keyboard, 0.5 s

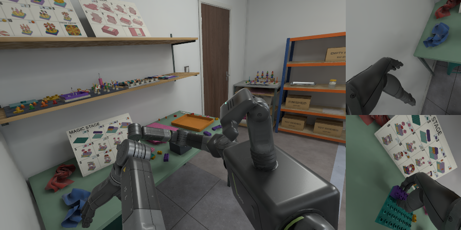R -292 545 858, 14 98 17, -77 0 63, 25, tips 15 25 124, 24 65 125, 6 65 125, -10 42 56, -22 41 51. L -230 429 372, 0 100 0, 99 0 14, 96, tips 15 12 123, 21 -106 124, 4 -106 125, -13 -107 122, -28 -104 102. Base. Camera 648, -3 34 94, 100 9 0

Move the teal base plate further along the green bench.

R> x15 B 1 15 0.3
